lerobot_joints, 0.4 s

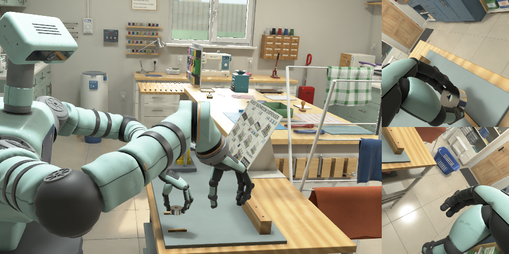R joints 73 85 -44 114 110 -84 54, 499 -263 273, 0 1 -100, 94 35 0, 52, tips 13 7 104, 20 72 105, 5 72 106. L joints 66 52 -61 128 71 -101 104, 443 87 99, 1 0 -100, -97 25 -1, 29, tips 13 -18 105, 20 -60 106, 5 -59 105. Torso joints 248. Base. Camera 276 -1082 631, 16 96 -24, 99 -16 5
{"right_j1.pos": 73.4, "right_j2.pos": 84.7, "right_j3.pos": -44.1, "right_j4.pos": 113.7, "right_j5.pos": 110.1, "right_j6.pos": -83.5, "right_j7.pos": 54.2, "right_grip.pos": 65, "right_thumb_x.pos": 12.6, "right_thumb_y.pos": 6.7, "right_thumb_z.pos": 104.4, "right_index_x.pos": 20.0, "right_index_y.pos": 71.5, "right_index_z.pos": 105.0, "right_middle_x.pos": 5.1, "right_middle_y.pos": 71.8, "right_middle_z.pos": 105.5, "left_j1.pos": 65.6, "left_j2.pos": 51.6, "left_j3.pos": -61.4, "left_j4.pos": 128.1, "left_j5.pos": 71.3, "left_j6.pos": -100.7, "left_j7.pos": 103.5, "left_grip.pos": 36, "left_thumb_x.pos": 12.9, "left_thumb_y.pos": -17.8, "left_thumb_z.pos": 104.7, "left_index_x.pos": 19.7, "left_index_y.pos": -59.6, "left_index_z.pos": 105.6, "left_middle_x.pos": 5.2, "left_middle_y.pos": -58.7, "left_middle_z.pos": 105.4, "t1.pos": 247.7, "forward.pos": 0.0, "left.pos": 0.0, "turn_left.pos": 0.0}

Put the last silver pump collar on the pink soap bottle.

{"right_j1.pos": 73.3, "right_j2.pos": 84.8, "right_j3.pos": -44.0, "right_j4.pos": 113.8, "right_j5.pos": 110.1, "right_j6.pos": -83.5, "right_j7.pos": 54.2, "right_grip.pos": 65, "right_thumb_x.pos": 12.2, "right_thumb_y.pos": 6.9, "right_thumb_z.pos": 104.5, "right_index_x.pos": 20.5, "right_index_y.pos": 72.5, "right_index_z.pos": 104.9, "right_middle_x.pos": 5.1, "right_middle_y.pos": 72.0, "right_middle_z.pos": 105.6, "left_j1.pos": 77.7, "left_j2.pos": 55.3, "left_j3.pos": -56.8, "left_j4.pos": 129.4, "left_j5.pos": 89.4, "left_j6.pos": -106.4, "left_j7.pos": 106.5, "left_grip.pos": 17, "left_thumb_x.pos": 13.9, "left_thumb_y.pos": -34.2, "left_thumb_z.pos": 100.5, "left_index_x.pos": 19.3, "left_index_y.pos": -51.0, "left_index_z.pos": 103.2, "left_middle_x.pos": 5.2, "left_middle_y.pos": -51.2, "left_middle_z.pos": 102.3, "t1.pos": 247.7, "forward.pos": 0.0, "left.pos": -0.2, "turn_left.pos": 0.0}
